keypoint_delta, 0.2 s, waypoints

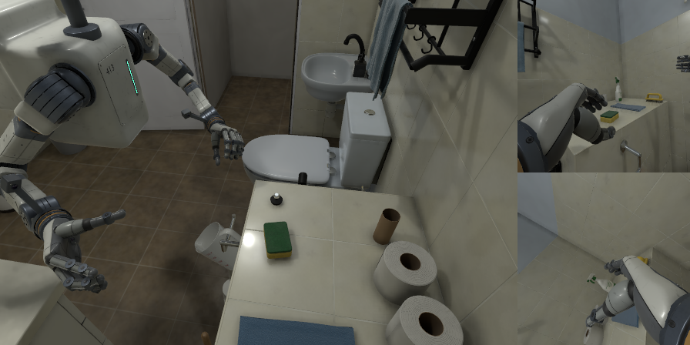R -257 417 286, 99 -17 0, 0 0 -100, 96, tips 15 -12 123, 21 106 124, 4 106 125, -13 107 122, -28 104 102. L -116 581 697, 4 47 -88, -62 71 35, 44, tips 15 -18 125, 21 -76 125, 4 -76 125, -12 -77 122, -27 -79 109. Camera 1433, -1 68 74, 100 1 0

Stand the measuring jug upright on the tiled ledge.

L475536484513525522495521505t500500500i500500500m500500500r500500500
